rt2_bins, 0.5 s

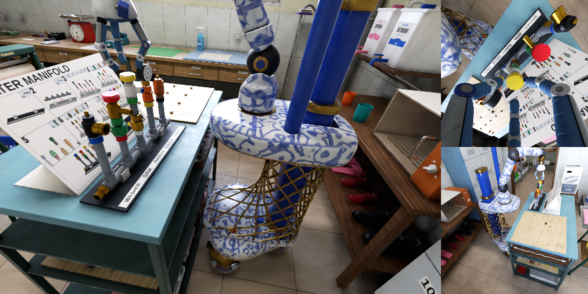R 411 260 1102, 1 -2 -100, 98 21 1, 45, tips 0 -31 146, 27 15 147, -26 15 147. Base. Camera 99 754 1235, 9 -81 -58, -99 -16 6

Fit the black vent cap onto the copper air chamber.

0 128 128 173 128 128 128 173 128 128 128 128 128 128 128 128 128 128 128 128
